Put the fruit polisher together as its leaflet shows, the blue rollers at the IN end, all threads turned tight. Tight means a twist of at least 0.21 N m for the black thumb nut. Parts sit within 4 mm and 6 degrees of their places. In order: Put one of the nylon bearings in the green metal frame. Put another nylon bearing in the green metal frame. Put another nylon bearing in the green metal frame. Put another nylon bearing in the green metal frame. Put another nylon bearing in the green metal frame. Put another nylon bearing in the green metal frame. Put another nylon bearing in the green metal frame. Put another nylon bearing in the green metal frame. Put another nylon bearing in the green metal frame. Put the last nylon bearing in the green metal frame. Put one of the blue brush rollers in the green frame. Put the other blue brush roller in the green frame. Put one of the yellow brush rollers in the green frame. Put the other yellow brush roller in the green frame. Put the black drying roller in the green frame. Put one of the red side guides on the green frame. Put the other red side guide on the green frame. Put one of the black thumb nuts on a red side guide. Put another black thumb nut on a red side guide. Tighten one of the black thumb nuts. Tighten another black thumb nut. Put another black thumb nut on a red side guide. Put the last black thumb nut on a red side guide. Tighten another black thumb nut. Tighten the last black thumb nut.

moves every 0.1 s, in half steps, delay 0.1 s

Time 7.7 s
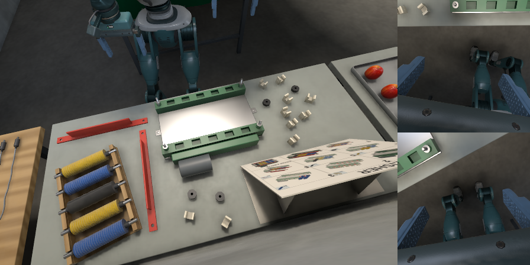C562 R429612386501600500400501500110e356557407 L519597406499600501400499500110e564547466

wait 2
L503500501
L505502502500498500500
L508504503e505504509
L512504505499496503500e506506515
L513506507497496504500e507512519
L515508508497496504500e508514520
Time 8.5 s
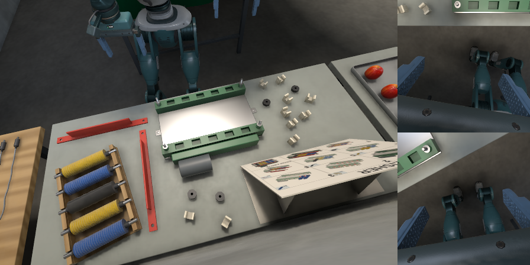C562 R429612386501600500400501500110e356557407 L520597407499600500400499498110e565548468

L515510508500496504500e508514520
L516512510500496504500e510520520
L516514510498496505500e511526521
L514516511499496507500e511528521
L510520511500496509500e511530521
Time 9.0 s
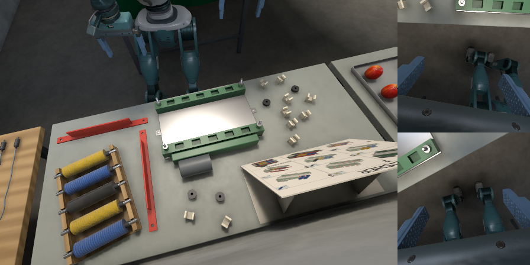C562 R429612386501600500400501500110e356557407 L524600409494600499400494495110e567553473

L505524511498498510500e510534520
L502524508498500510500
L496526506498502510500
L491528505500504509500e511544503
L484528504498506510500e508546498
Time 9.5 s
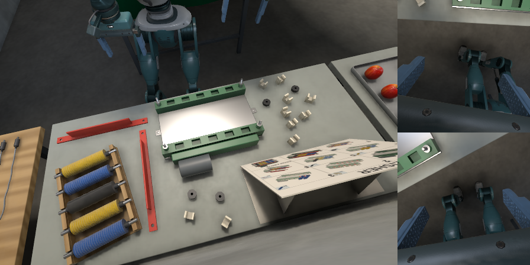C562 R429612386501600500400501500110e356558407 L525606412485599497401485494110e570563478

L479528502498508510500e506542495
L473526500498512510500e505540488
L466526499500514509500e505540479
L462524497499516507500e504536473
L460522496499518507500
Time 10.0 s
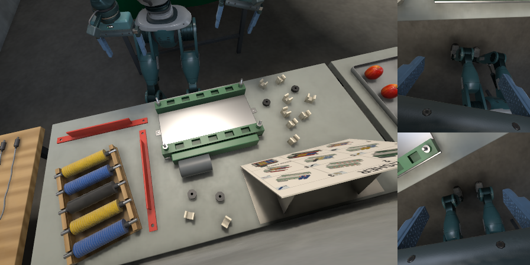C562 R429612386501600500400501500110e356558407 L519613412476597498403476503110e572575476

L458518497498520505500e499530467
Re501498502 L456516498496522502500e497522463
L456514498497522499500e497514459
Re501498502 L455512496496524497500e492506454
L459510499496524497500e493498456
